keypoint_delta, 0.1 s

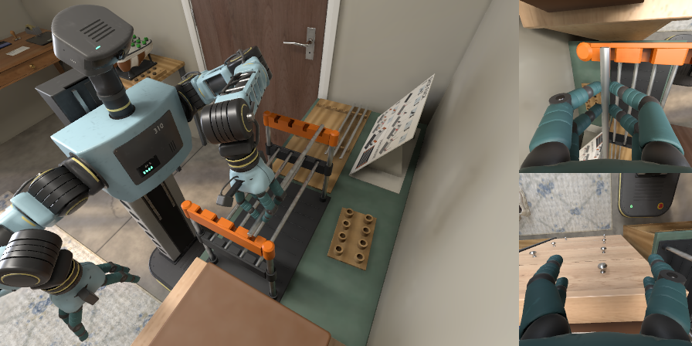R -376 580 167, 0 100 0, 55 0 83, 112, tips 19 -66 131, 19 66 131, -19 66 131, -19 -66 131. L -23 477 314, 22 96 -14, -83 26 49, 6, tips 19 11 131, 19 -11 131, -19 -11 131, -19 11 131. Base. Camera 835, -6 75 66, 100 7 0

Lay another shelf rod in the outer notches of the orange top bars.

R500500500500500500500500500t500500500i500500500m500500500r500500500 L501509501504498498494501504t500487495i500522489m500523488r500479490 B500500500
